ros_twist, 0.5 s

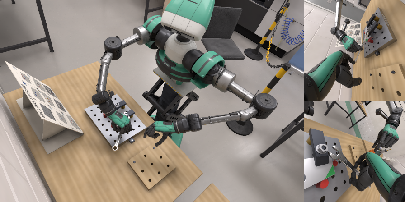R 516 135 81, 20 25 -95, -62 78 7, 5, tips 18 33 106, 18 59 108, 6 45 62, -10 42 56, -22 42 51. L 452 278 150, 57 2 -82, -35 91 -22, 32, tips 15 -14 124, 15 -79 125, 6 -44 74, -10 -40 66, -21 -39 60. Base. Camera 850 564 970, -51 -43 -75, -75 64 14

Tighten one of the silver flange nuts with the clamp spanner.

right_twist: {linear: {x: -0.002, y: -0.015, z: -0.012}, angular: {x: -0.07, y: 0.00, z: 0.00}}
right_gripper: {position: 0.000}
right_thumb: {thumb_x: 0.000, thumb_y: 0.000, thumb_z: 0.000}
right_index: {index_x: 0.000, index_y: 0.000, index_z: 0.000}
right_middle: {middle_x: 0.000, middle_y: 0.000, middle_z: 0.000}
right_ring: {ring_x: 0.000, ring_y: 0.000, ring_z: 0.000}
right_little: {little_x: 0.000, little_y: 0.000, little_z: 0.000}
left_twist: {linear: {x: 0.000, y: 0.000, z: 0.000}, angular: {x: 0.00, y: 0.00, z: 0.00}}
left_gripper: {position: 0.032}
left_thumb: {thumb_x: 0.000, thumb_y: 0.000, thumb_z: 0.000}
left_index: {index_x: 0.000, index_y: 0.000, index_z: 0.000}
left_middle: {middle_x: 0.000, middle_y: 0.000, middle_z: 0.000}
left_ring: {ring_x: 0.000, ring_y: 0.000, ring_z: 0.000}
left_little: {little_x: 0.000, little_y: 0.000, little_z: 0.000}
cmd_vel: {linear: {x: 0.000, y: 0.000}, angular: {z: 0.000}}
